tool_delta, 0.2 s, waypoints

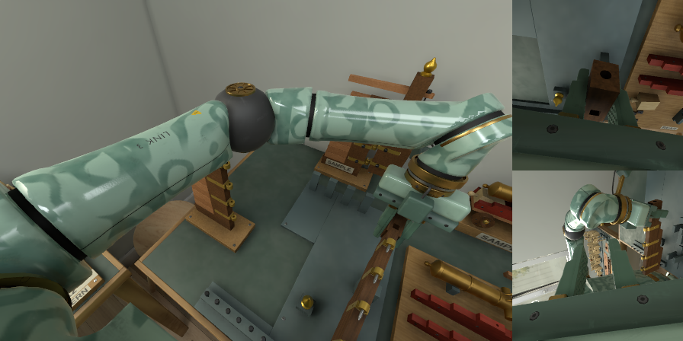R 407 99 125, -76 40 51, 41 91 -10, 26. L 241 365 195, -13 98 -17, 79 -1 -62, 22. Base. Camera 485, 0 71 70, 100 0 0

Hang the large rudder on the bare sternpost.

R500500500500500500500 L486481476502514515478 B500500500
